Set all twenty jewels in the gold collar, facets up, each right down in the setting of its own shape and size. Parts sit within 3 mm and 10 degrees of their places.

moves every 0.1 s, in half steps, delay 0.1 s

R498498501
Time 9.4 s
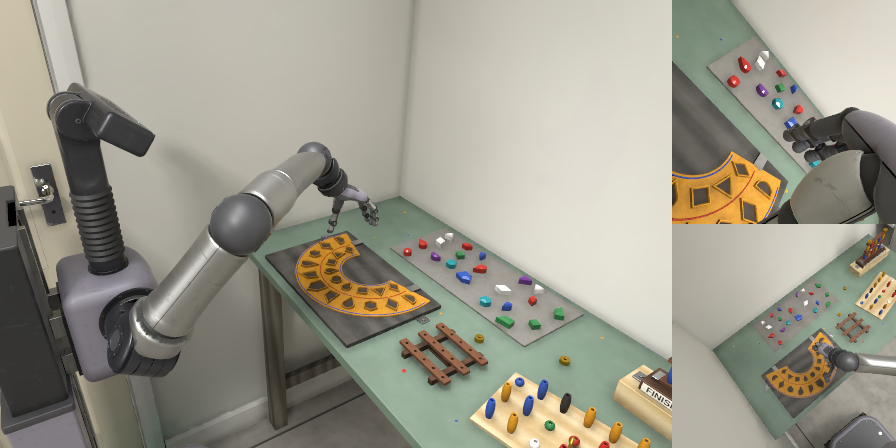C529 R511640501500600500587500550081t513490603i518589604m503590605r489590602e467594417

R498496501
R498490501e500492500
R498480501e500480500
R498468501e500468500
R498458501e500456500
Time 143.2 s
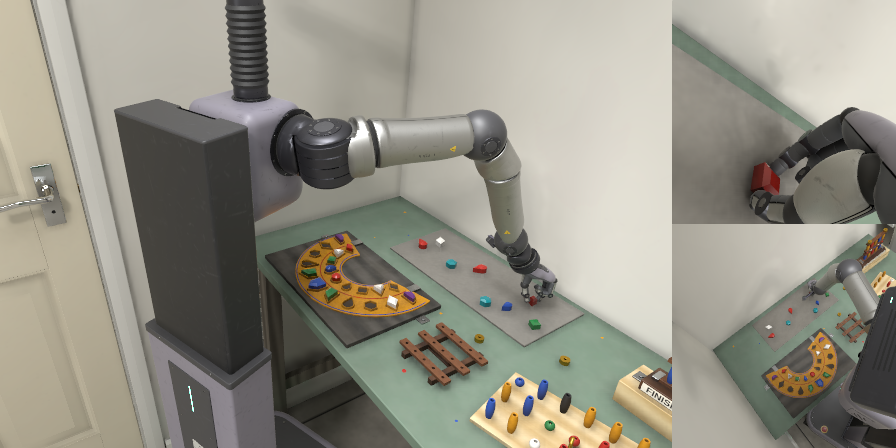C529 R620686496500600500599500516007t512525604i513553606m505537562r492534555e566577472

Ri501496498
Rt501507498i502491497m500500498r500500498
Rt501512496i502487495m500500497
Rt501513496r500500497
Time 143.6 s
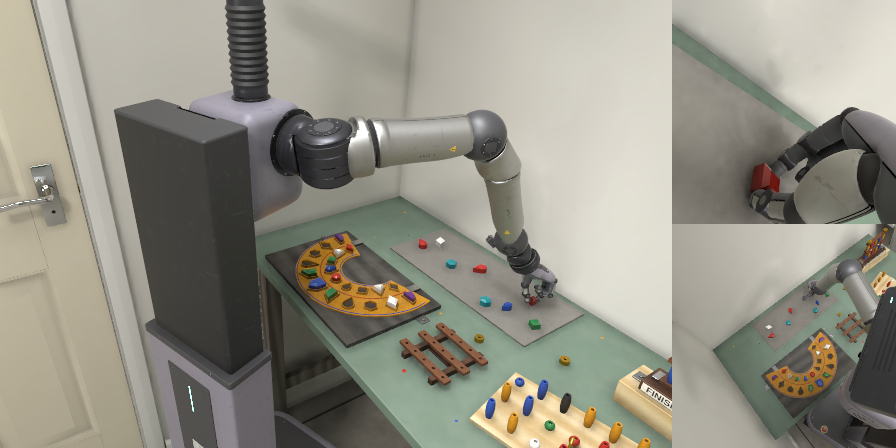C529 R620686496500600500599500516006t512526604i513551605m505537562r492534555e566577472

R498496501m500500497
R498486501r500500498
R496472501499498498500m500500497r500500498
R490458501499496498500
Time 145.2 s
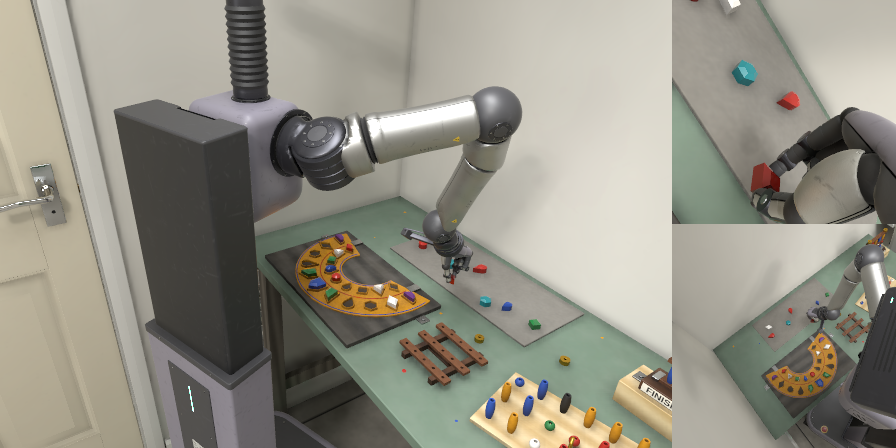C529 R568675503500600499569501573005t513527604i513550605m505538553r492536547e566563458

R351510520499448503500
R385512515501460502500
R421514509501472502500
R455512504501484502500
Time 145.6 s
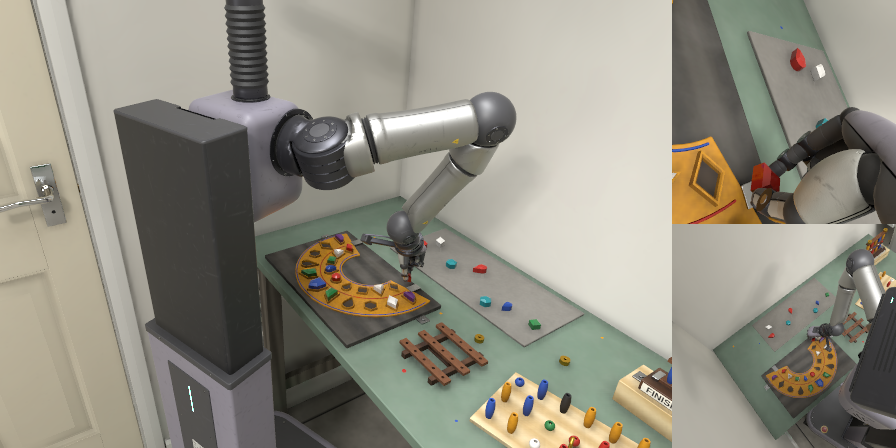C529 R544676506500600498544502590005t513527604i513550605m505538553r492536547e567568465

R478510503
hold
hold
hold
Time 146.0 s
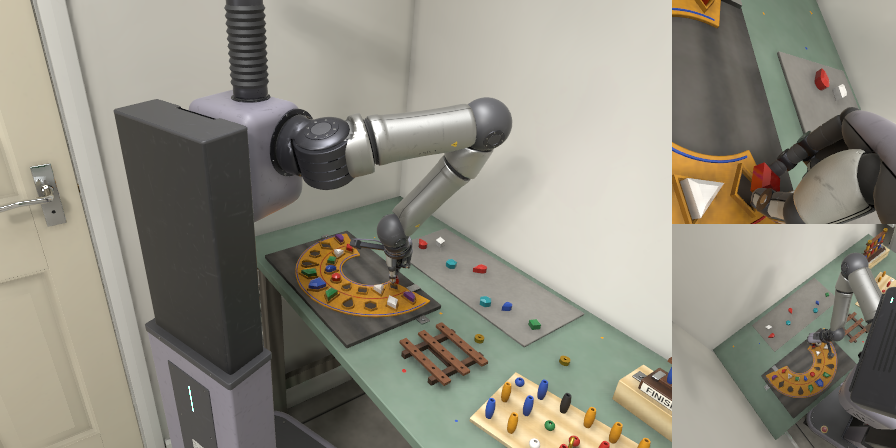C529 R538678506499600498538502593005t513527604i513550605m505538553r492536547e567571468

hold
R500502500
R500506500500502500500
R497510499500504500500
R497512499
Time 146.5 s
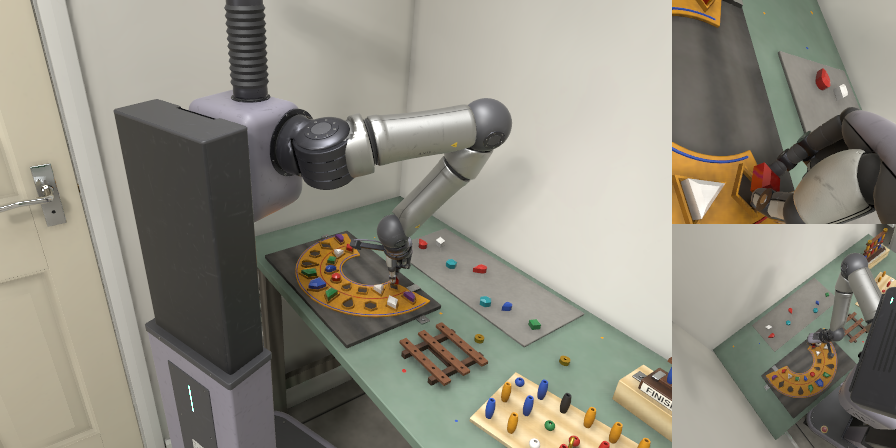C529 R539679506499600498538502592005t513527604i513550605m505538553r492536547e567571468

R498514501
R498514501499502498500
R498514501
R498512501
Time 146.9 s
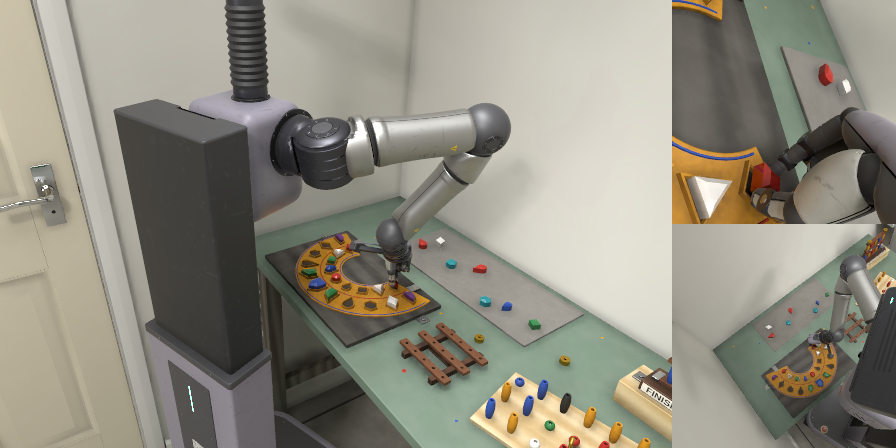C529 R538681506499600498540502592005t513527604i513550605m505538553r492536547e567573469

R498510501
hold
hold
hold
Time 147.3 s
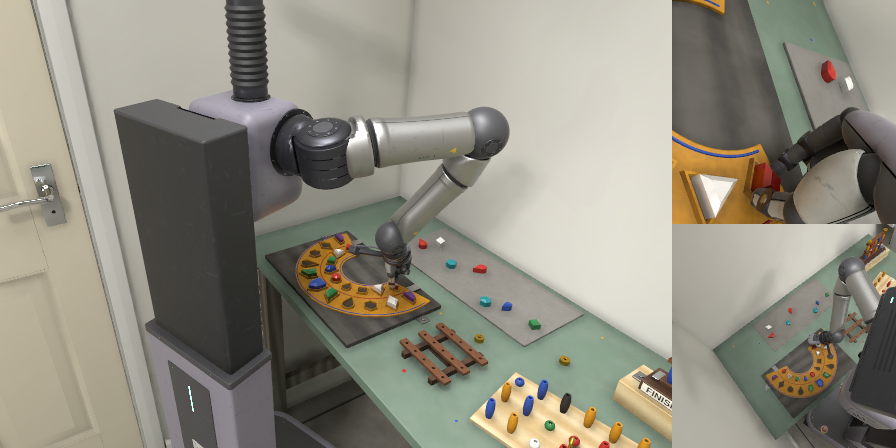C529 R538683506499600498540502592005t513527604i513550605m505538553r492536547e567575470

hold
Rt501506498i501494498
Rt500499500i500499500
R498502501t500499500i500502500
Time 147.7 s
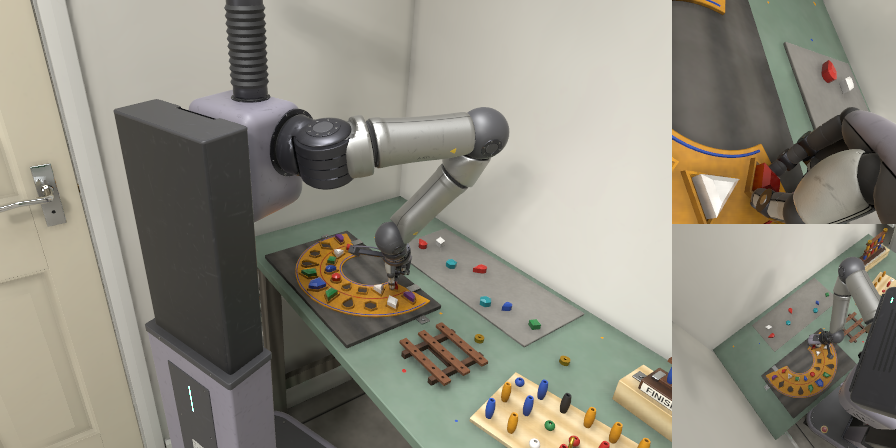C529 R538683506500600498540502592006t513526604i513550605m505538553r492536547e567575470

Rt500498500i500503500
Rt500498500i500503500
Rt500498500i500503500
Rt500499500
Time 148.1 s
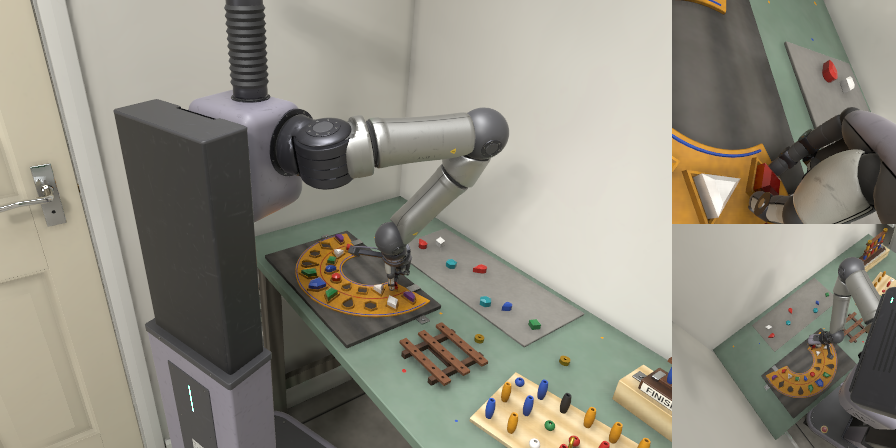C529 R538683506499600498540502592010t513523604i513553605m505538553r492536547e567576470

Ri500502500
Ri500501500
Rm500499502r500499502
R498496501i499501500m500500505r500499504
Rt500499500m500500505r500499504
R498492501m500500504r500499505
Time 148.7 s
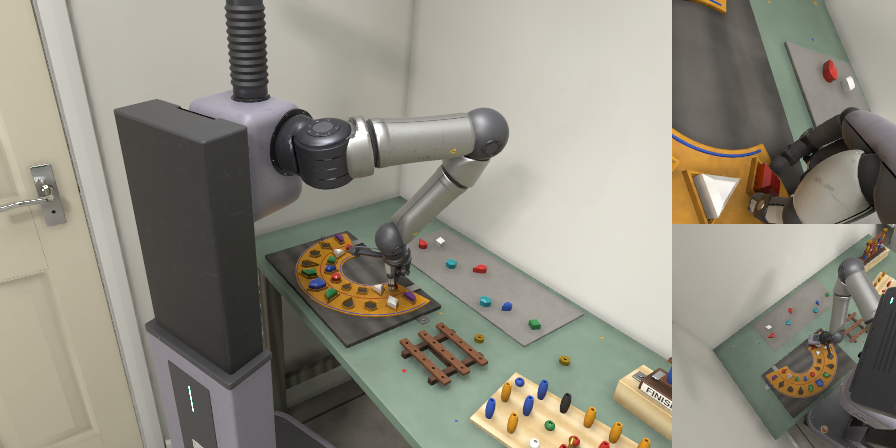C529 R538683506499600498540502592012t512523604i513556605m506537556r492535549e567576470

R498486501i500501500r500499505
R503476501500502500500m500500502
R508468506500504500500
R525464517500512500500t500493500i500507500m500500502r500500501e498464486
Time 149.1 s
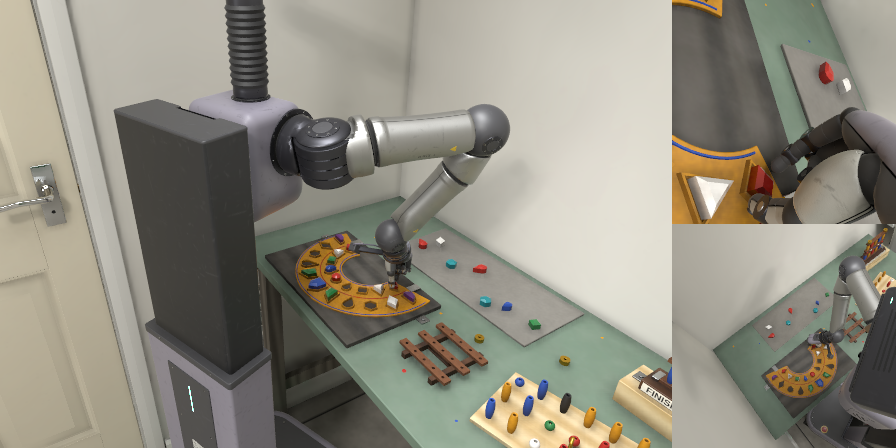C529 R539681506499600498540502592013t512522604i513557605m506537559r492534555e567574470

R548464537500524500500
R577472555500538500500m500500502
R602480574501550497500m500499502
R621490587501558497500
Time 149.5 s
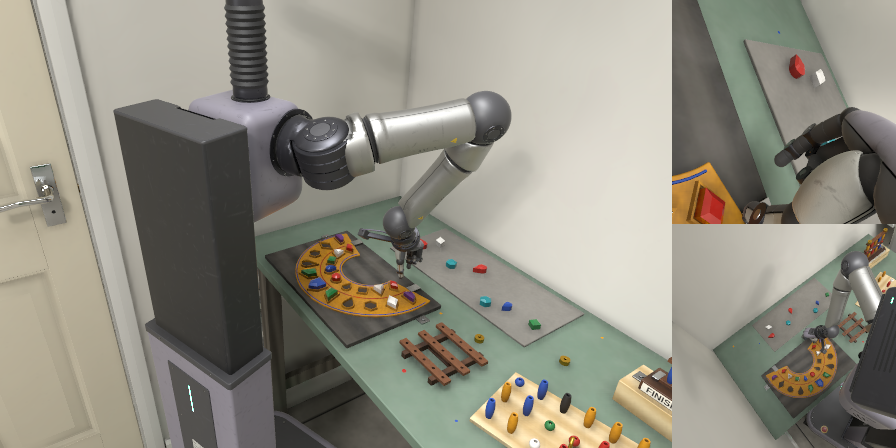C529 R547676512499600498553502585022t512516604i513563605m506537561r492534555e566568469

R630496594501562497500e483494558
R627502593503560497500
R617508588504556499500
R595514572504548499500
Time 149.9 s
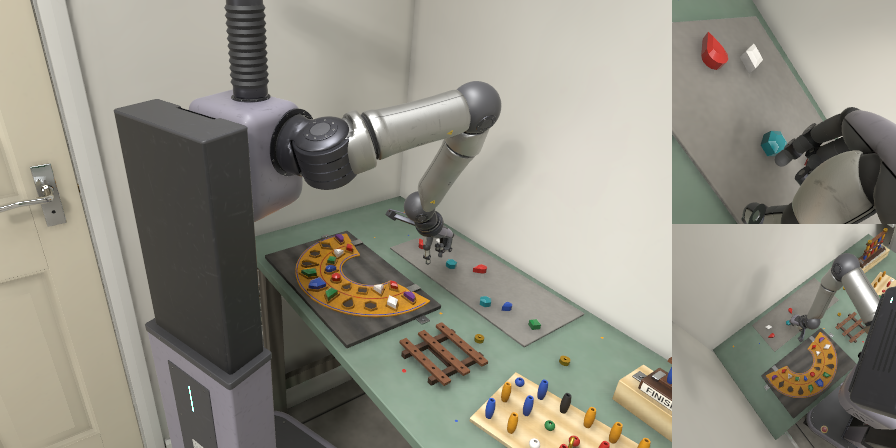C529 R567676526500600499577501564023t512515604i513564605m506536562r492534555e563566477

R570518553502534499500
R542518532501522497500
R520514517
R506510506
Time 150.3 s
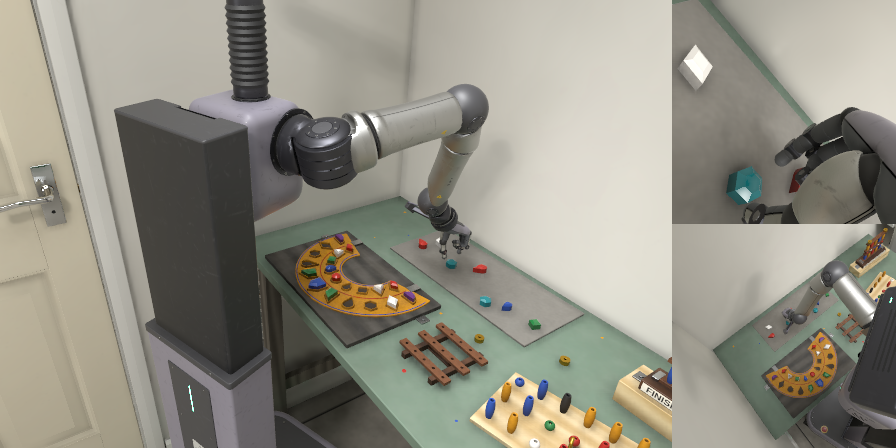C529 R579679535500600500588500548023t512515604i513564605m506536562r492534555e561569486

hold
R498502501500500500500
hold
hold
R497498499
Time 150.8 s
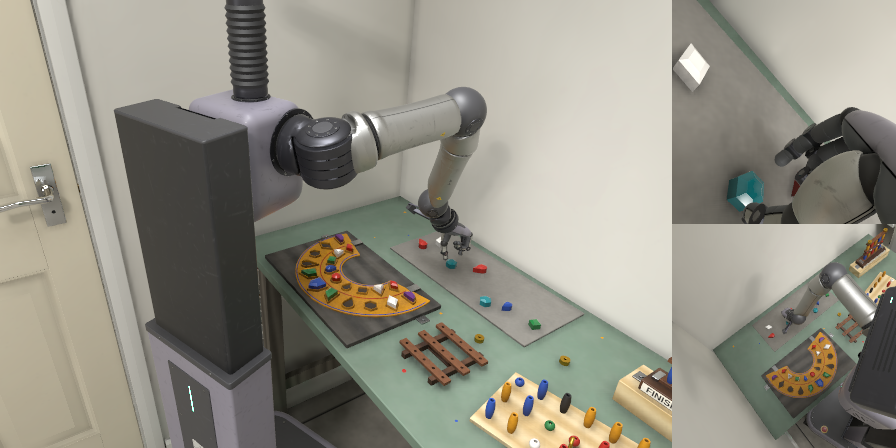C529 R579680535500600500588500547023t512515604i513564605m506536562r492534555e560571487

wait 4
R498496501
hold
hold
hold
R496508499500498500500
R496518499
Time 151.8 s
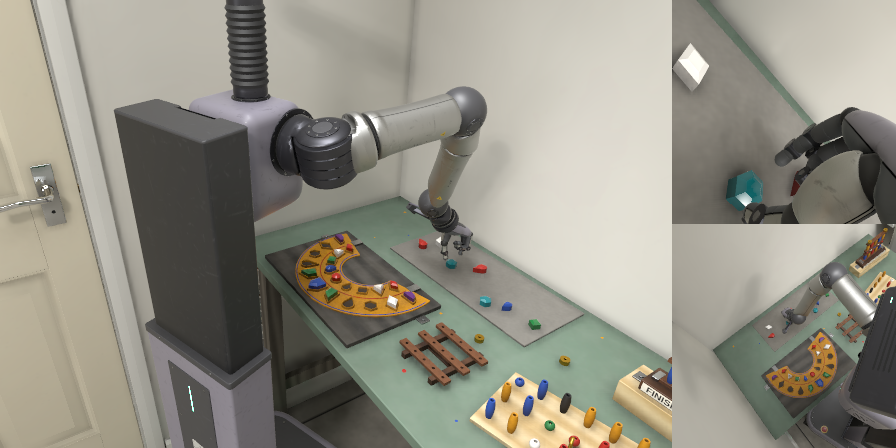C529 R580680535500600500588500547023t512515604i513564605m506536562r492534555e560571487

R496526499500496500500
R497528499t500504500i500497500
R498524501t500505500i500490500
R497518499
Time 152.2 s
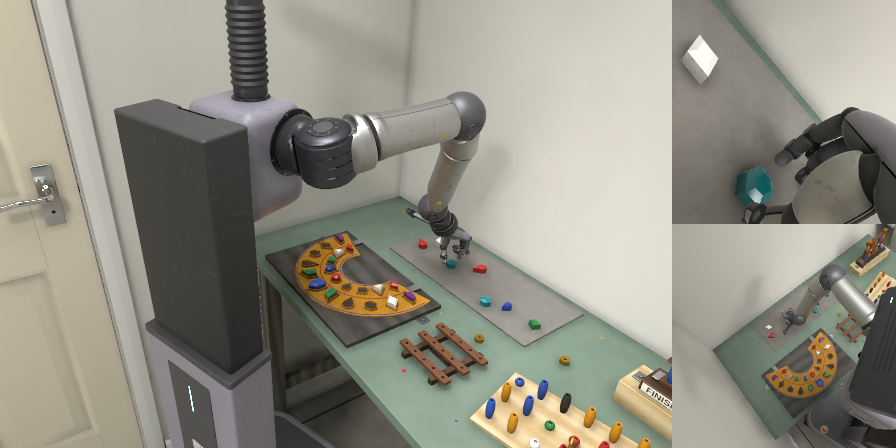C529 R579683535500600500588500548022t512516604i513563605m506536562r492534555e561574487

Rt500504500i500496500
Ri500497500
R498500501t500501500
Rt501505499i501492498m500500499r500500499
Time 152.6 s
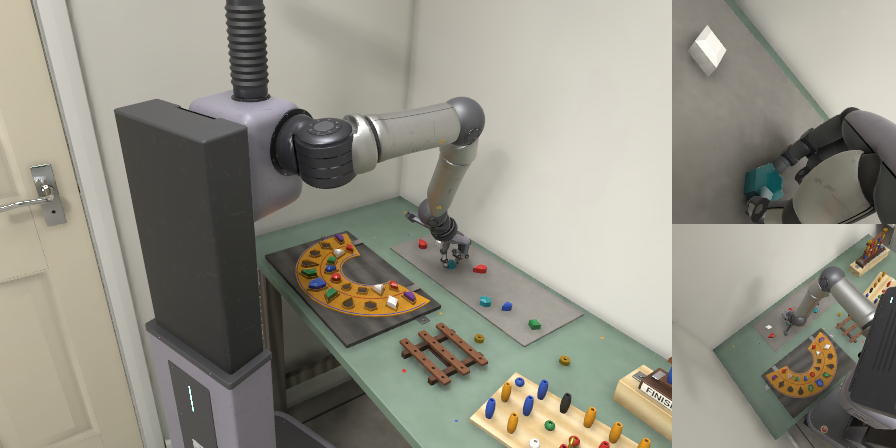C529 R579686535500600500587500549014t512520604i513556605m506536562r492534555e561576488

Rt501510498i502488497m500500497r500500497
Rt501511497i502488496
Rt501513497i502488496m500500497
Rm500500497r500500498
R498496501r500500498
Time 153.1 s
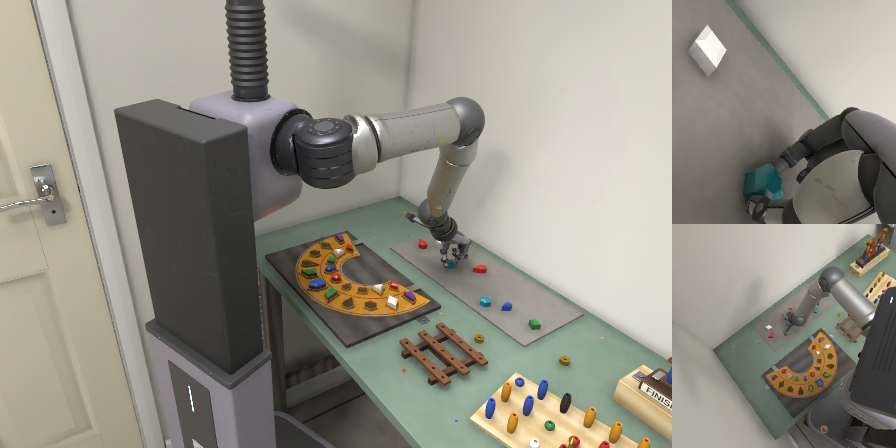C529 R579686535500600500587500549012t513521604i513553605m506536559r492534552e561576488

R498486501m500500497r500500498
R496474499
R490460501500496500500m500500497r500500498
R475452502500488500500
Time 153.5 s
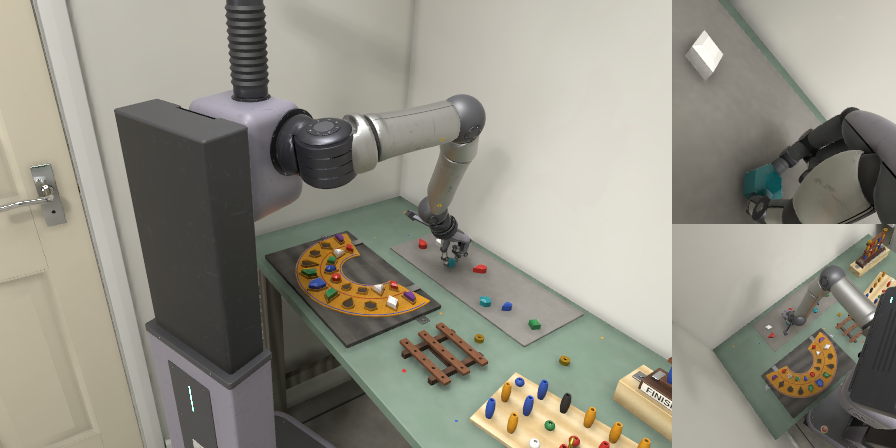C529 R579684535500600500587500549012t512521604i513553605m506536555r492534550e561575488

R443450506500472500500e502458480
R406456510500452500500m500501499r500501499
R365468513500430500500
R333480517500414500500
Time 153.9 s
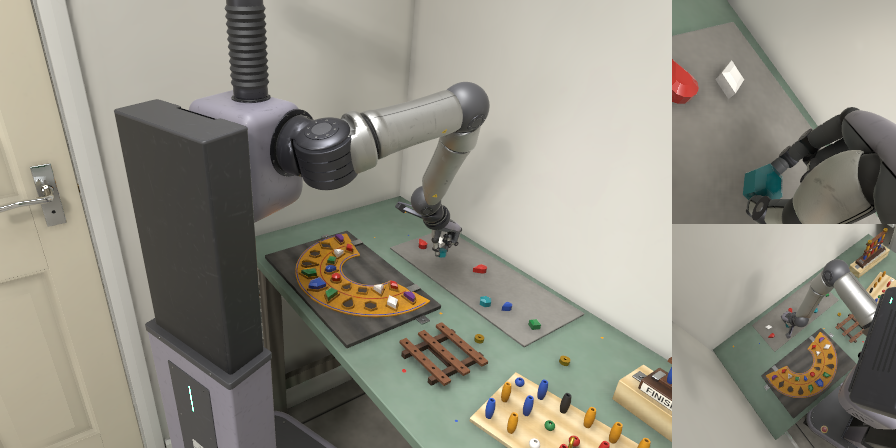C529 R570677536500600500578500563012t512521604i513553605m506537553r492534548e561568485

R312490517500404500500m500501499r500501499
R304494520500398500500
R300496519500396500500e476510548
R299498517501396502500e464512562
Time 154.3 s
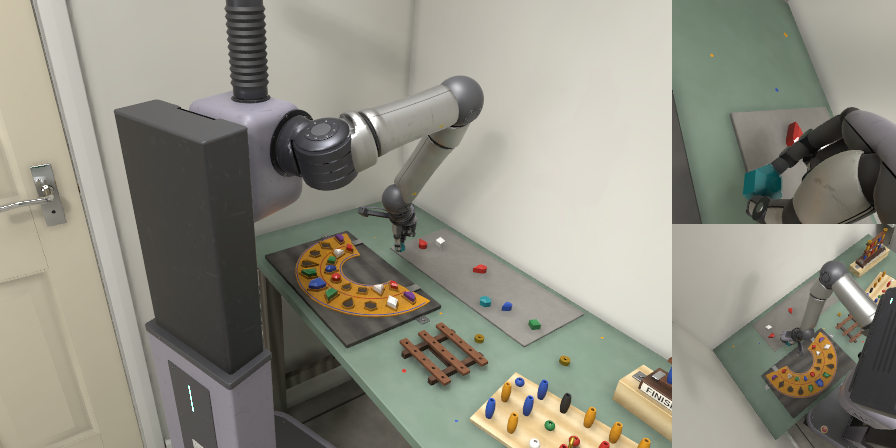C529 R541675539501600500536500593013t512521604i513553605m506538552r492535547e559566488

R299500517501396502500e454512572
R301504517499396503500e439512583
R314508517498402501500e433516583
R334510514500414500500e429516578
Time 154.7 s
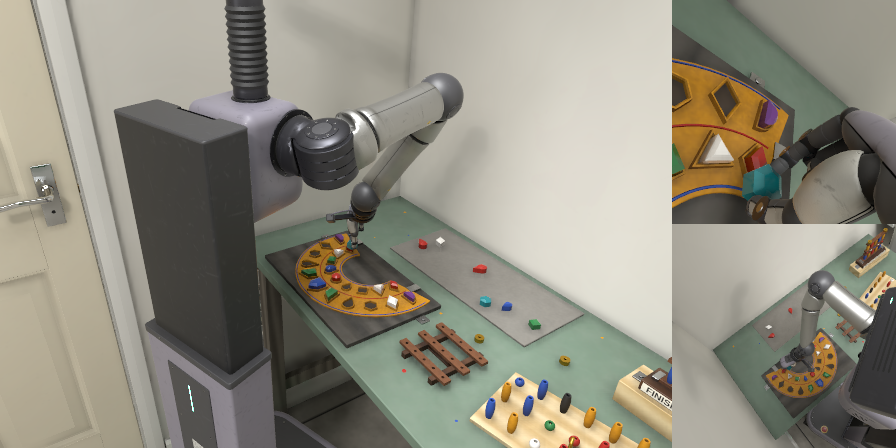C529 R510675542501600500480500598013t512521604i513553605m506538552r492535547e552567499

R373514510501434502500
R412514508501454502500
R451512504
R477510501
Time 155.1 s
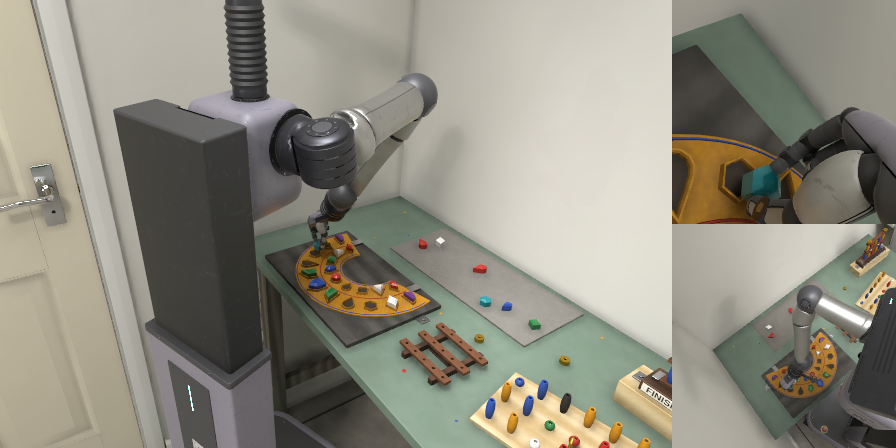C529 R490677543500600500447501585013t512521604i513553605m506538552r492535547e542570510

R491506499500496500500
hold
R498500501
hold
hold
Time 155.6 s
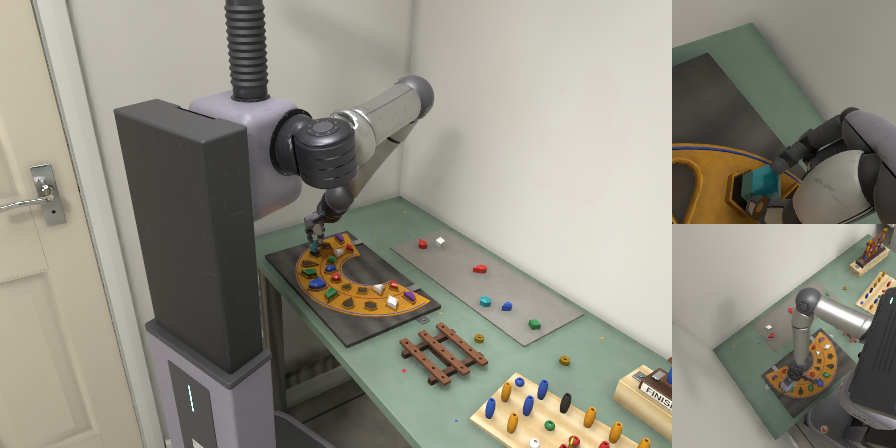C529 R489679543500600500444501583013t512521604i513553605m506538552r492535547e540572512

hold
hold
R500500500
hold
Rt502513497i501489497r500501499
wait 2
R498502501
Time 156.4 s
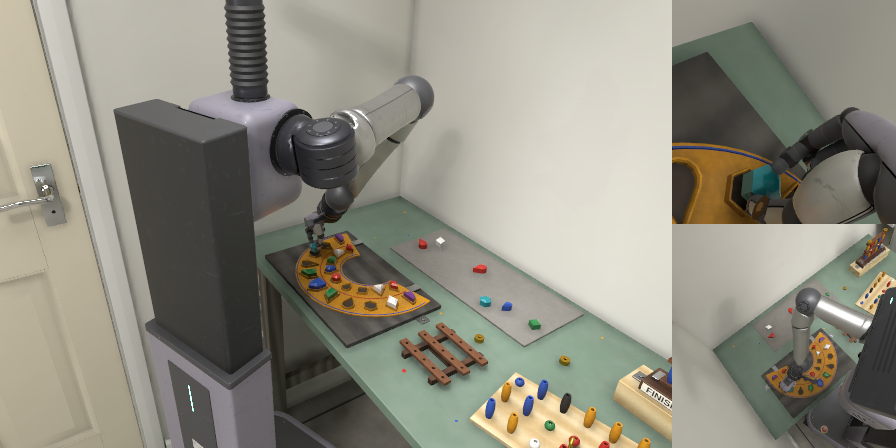C529 R489679543500600500444501583013t513521604i513554605m506538552r492536547e540572512

R499506503499500503500
R501510502499500504500
R501512502499500504500
R501512502499500504500
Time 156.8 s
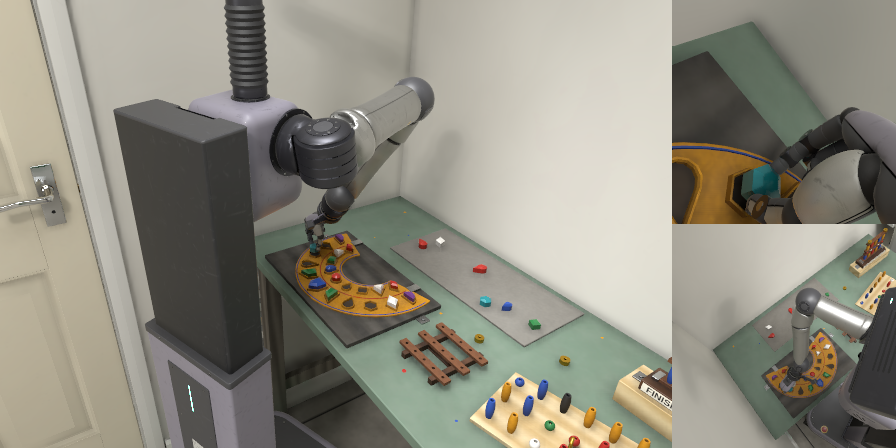C529 R489679544499600499444500583013t513521604i513554605m506538552r492536546e541573511

R501514502
R498514501
R497514499
R498512501
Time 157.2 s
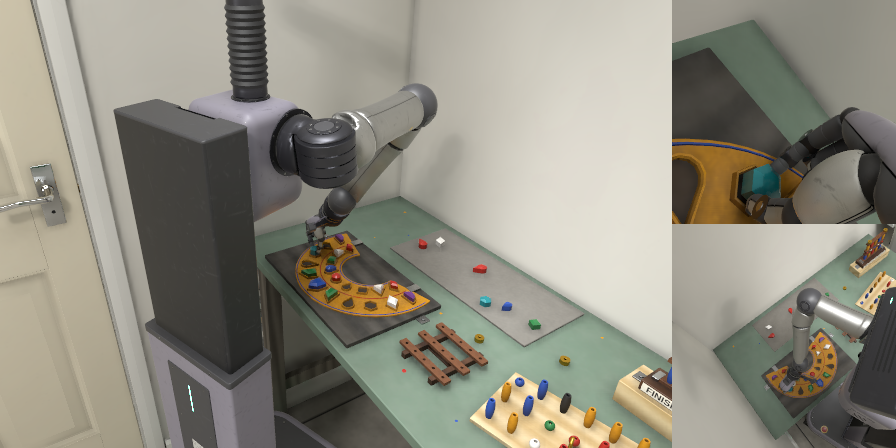C529 R489681544497600499444499583013t513521604i513554605m506538552r492536546e542576511

R498498501
hold
hold
hold
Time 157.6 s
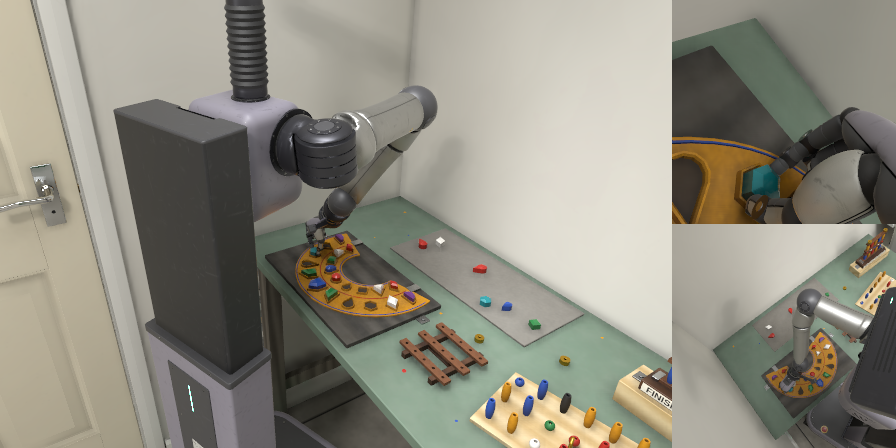C529 R489682544497600499444499583013t513521604i513553605m506538552r492536546e542576511

hold
hold
hold
R499500503503496501500
R499502503505494503500
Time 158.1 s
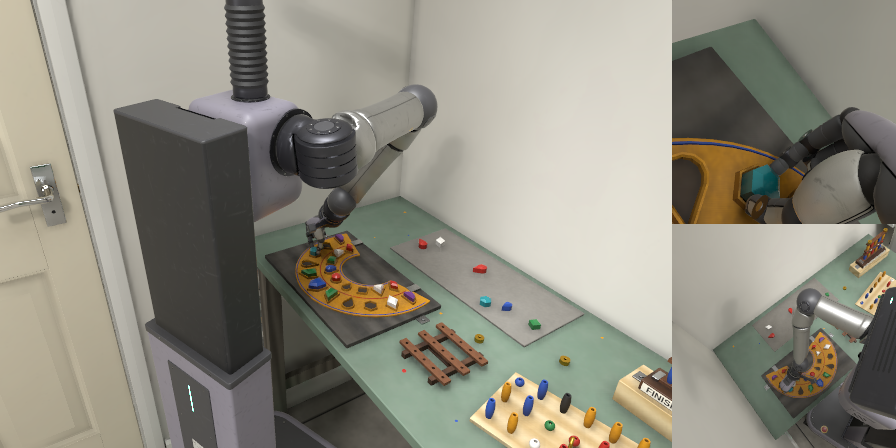C529 R489682544497600499444499583013t513521604i513553605m506538552r492536546e542576511

R501504502506492504500
R501506502
hold
hold
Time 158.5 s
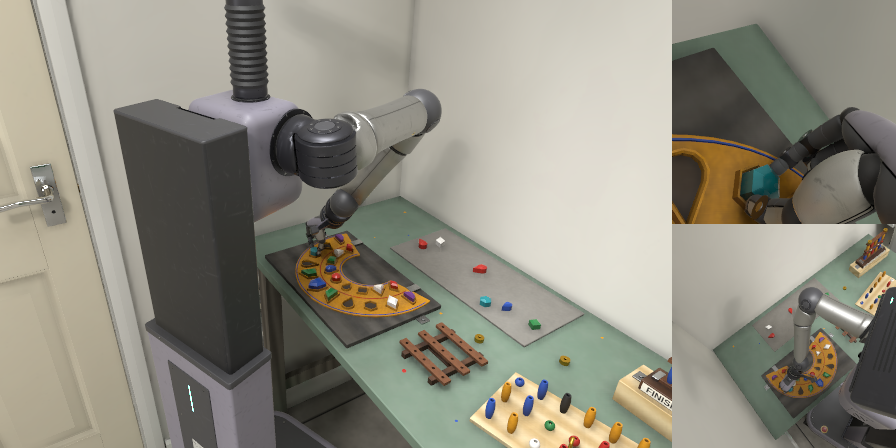C529 R489682544496600501441497581013t513521604i513553605m506538552r492536546e544578509

Rt500513497
hold
hold
R498500501
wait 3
Rt500509498i501493498
Rt500502500i500498500
R499502503t500499500i500501500
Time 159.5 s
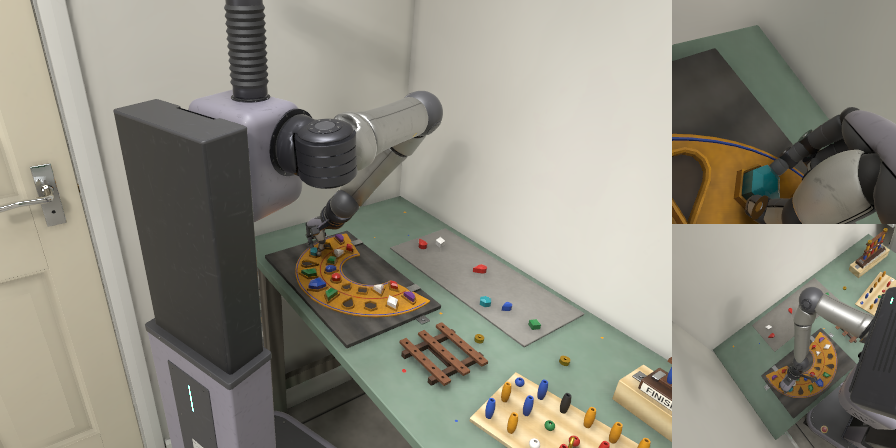C529 R489682544495600501441496581013t513520604i513553605m506538552r492536546e545579509

Rt500498500i500502500
Rt500497500i500504500
Rt500497500i500504500
Rt500497500
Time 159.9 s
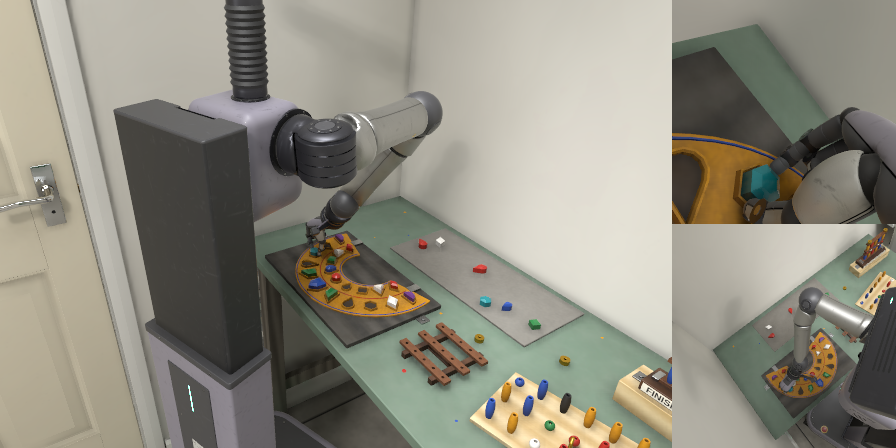C529 R489683544495600501441496581017t513517605i513556605m506538552r492536546e545579509

hold
Rt500500499i500503500m500499502r500499502
Rt500502500m500499505r500498505
Rr500497505
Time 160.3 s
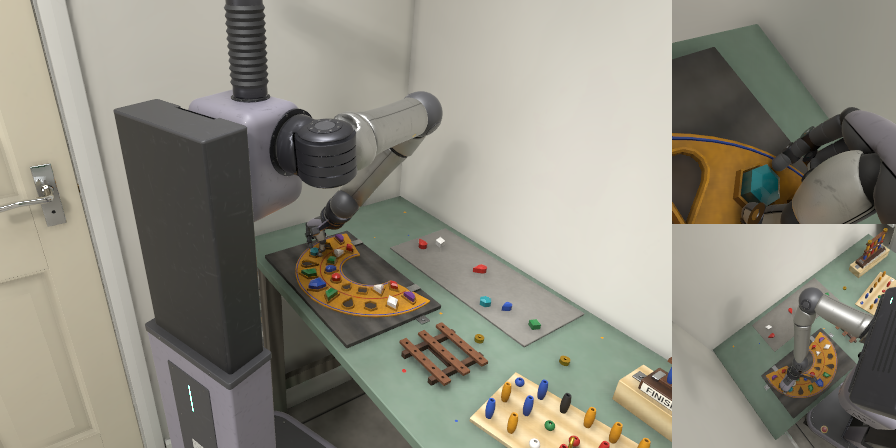C529 R489683544495600501441496581021t513515604i513560605m506538553r492536547e545579509

Rm500500505r500498505
Rm499500505r500500504
hold
R500494500
